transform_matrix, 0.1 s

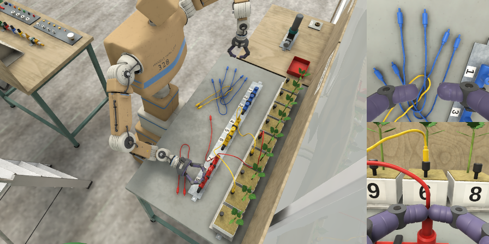R 526 -390 930, 100 -1 -2, -1 -100 0, 0, tips 0 -8 131, 0 8 133. L 357 328 1032, 7 0 -100, 97 25 7, 18, tips 0 17 130, 0 -17 131. Base. Camera 634 -775 2083, -27 45 -85, 86 51 0
right matrix: 0.017 -0.012 1.000 0.526 -0.003 -1.000 -0.012 -0.390 1.000 -0.003 -0.017 0.930; gripper: 0.000; thumb: 0.000 -0.008 0.131; index: 0.000 0.008 0.133
left matrix: -0.253 0.965 0.068 0.357 0.967 0.253 0.001 0.328 -0.016 0.066 -0.998 1.032; gripper: 0.018; thumb: 0.000 0.017 0.130; index: 0.000 -0.017 0.131
base: 0.000 0.000 0.000

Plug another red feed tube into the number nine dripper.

right matrix: 0.019 -0.011 1.000 0.523 -0.003 -1.000 -0.011 -0.390 1.000 -0.002 -0.019 0.930; gripper: 0.017; thumb: 0.000 -0.018 0.130; index: 0.000 0.018 0.131
left matrix: 0.102 0.993 0.062 0.346 0.995 -0.103 0.005 0.327 0.012 0.061 -0.998 1.022
